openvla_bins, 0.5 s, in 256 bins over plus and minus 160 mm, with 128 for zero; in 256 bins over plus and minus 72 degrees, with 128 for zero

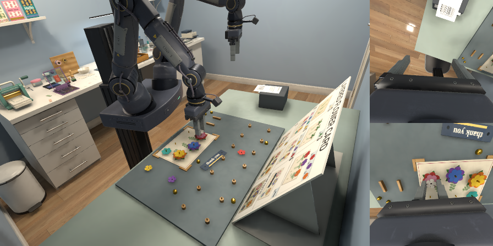R 61 27 828, 13 84 53, -57 50 -65, 26. L 247 -336 1024, 13 84 53, -36 54 -76, 110. Base. Camera 522, -13 -84 -53

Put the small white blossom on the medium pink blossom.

129 135 133 128 128 128 54 128 128 128 128 128 128 255 128 128 128
